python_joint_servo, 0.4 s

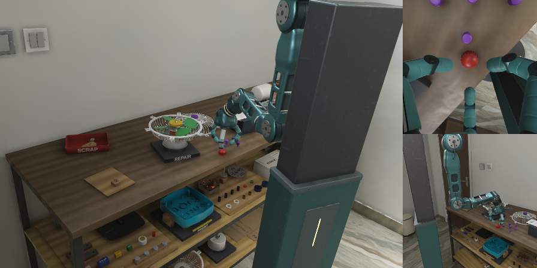R joints 4 -6 104 20 -63 148, 405 11 866, 0 0 -100, -91 -41 0, 53, tips 0 -35 141, 30 18 140, -30 17 140. Torso joints 803. Base. Camera -718 627 1530, 82 -37 -44, -38 -92 7
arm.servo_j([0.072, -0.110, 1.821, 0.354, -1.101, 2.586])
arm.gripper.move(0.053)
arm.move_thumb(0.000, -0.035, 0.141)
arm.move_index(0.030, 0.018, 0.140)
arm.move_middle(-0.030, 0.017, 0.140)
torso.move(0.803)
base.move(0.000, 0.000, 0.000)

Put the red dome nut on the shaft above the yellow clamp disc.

arm.servo_j([0.070, -0.101, 1.700, 0.376, -0.996, 2.540])
arm.gripper.move(0.042)
arm.move_thumb(0.000, -0.031, 0.137)
arm.move_index(0.025, 0.014, 0.137)
arm.move_middle(-0.025, 0.014, 0.137)
